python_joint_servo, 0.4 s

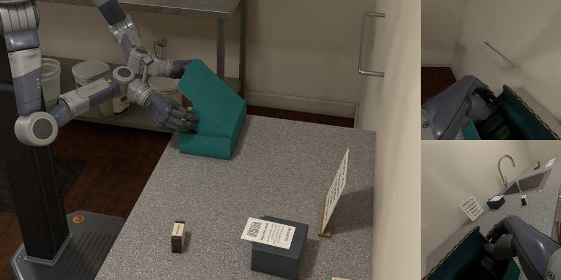R joints 52 26 -108 100 -46 -79 157, 524 -112 128, 85 30 -43, 35 -93 5, 0, tips 16 39 124, 22 56 126, 4 53 126, -12 50 121, -27 50 110. L joints 49 26 -106 99 -46 -79 156, 525 104 126, 85 -31 -43, -36 -93 -5, 0, tips 15 -39 124, 22 -54 126, 4 -52 125, -13 -48 121, -27 -50 109. Torso joints 727. Base. Camera 918 -1479 1031, -20 80 -57, 97 24 0
right.servo_j([0.902, 0.461, -1.878, 1.747, -0.808, -1.385, 2.737])
right.gripper.move(0.000)
right.move_thumb(0.016, 0.039, 0.124)
right.move_index(0.022, 0.056, 0.126)
right.move_middle(0.004, 0.053, 0.126)
right.move_ring(-0.012, 0.050, 0.121)
right.move_little(-0.027, 0.050, 0.110)
left.servo_j([0.864, 0.446, -1.845, 1.732, -0.811, -1.380, 2.731])
left.gripper.move(0.000)
left.move_thumb(0.015, -0.039, 0.124)
left.move_index(0.022, -0.054, 0.126)
left.move_middle(0.004, -0.052, 0.125)
left.move_ring(-0.013, -0.048, 0.121)
left.move_little(-0.027, -0.050, 0.109)
torso.move(0.727)
base.move(0.000, 0.000, 0.000)

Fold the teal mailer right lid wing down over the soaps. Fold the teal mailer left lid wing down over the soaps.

right.servo_j([0.895, 0.460, -1.873, 1.740, -0.797, -1.381, 2.727])
right.gripper.move(0.012)
right.move_thumb(0.016, 0.033, 0.124)
right.move_index(0.022, 0.061, 0.125)
right.move_middle(0.004, 0.061, 0.125)
right.move_ring(-0.012, 0.058, 0.120)
right.move_little(-0.027, 0.059, 0.110)
left.servo_j([0.856, 0.445, -1.838, 1.727, -0.800, -1.375, 2.720])
left.move_thumb(0.014, -0.054, 0.119)
left.move_index(0.020, -0.046, 0.122)
left.move_middle(0.004, -0.048, 0.123)
left.move_ring(-0.012, -0.047, 0.120)
